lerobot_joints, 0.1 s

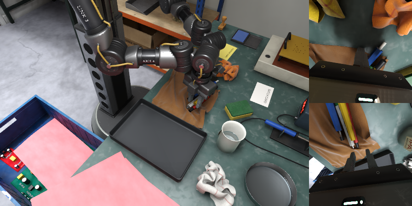R joints 15 -1 -31 87 21 -103 -66, 473 -118 79, 1 -5 -100, 97 -24 2, 31. L joints 9 -5 -28 80 2 -91 -66, 431 65 13, 0 0 -100, 100 -5 0, 0. Torso joints 866. Base. Camera 637 -634 741, -35 51 -79, 83 56 0
{"right_j1.pos": 15.5, "right_j2.pos": -0.7, "right_j3.pos": -31.1, "right_j4.pos": 87.5, "right_j5.pos": 21.2, "right_j6.pos": -103.2, "right_j7.pos": -66.3, "right_grip.pos": 28, "left_j1.pos": 9.3, "left_j2.pos": -5.2, "left_j3.pos": -27.9, "left_j4.pos": 80.4, "left_j5.pos": 1.9, "left_j6.pos": -91.2, "left_j7.pos": -66.1, "left_grip.pos": 0, "t1.pos": 865.6, "forward.pos": 0.0, "left.pos": 0.0, "turn_left.pos": 0.0}

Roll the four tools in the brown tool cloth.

{"right_j1.pos": 15.6, "right_j2.pos": -0.7, "right_j3.pos": -31.1, "right_j4.pos": 87.4, "right_j5.pos": 21.1, "right_j6.pos": -103.2, "right_j7.pos": -66.3, "right_grip.pos": 28, "left_j1.pos": 9.5, "left_j2.pos": -5.0, "left_j3.pos": -27.4, "left_j4.pos": 80.0, "left_j5.pos": 1.7, "left_j6.pos": -90.9, "left_j7.pos": -66.4, "left_grip.pos": 1, "t1.pos": 865.5, "forward.pos": -0.1, "left.pos": 0.0, "turn_left.pos": 0.0}
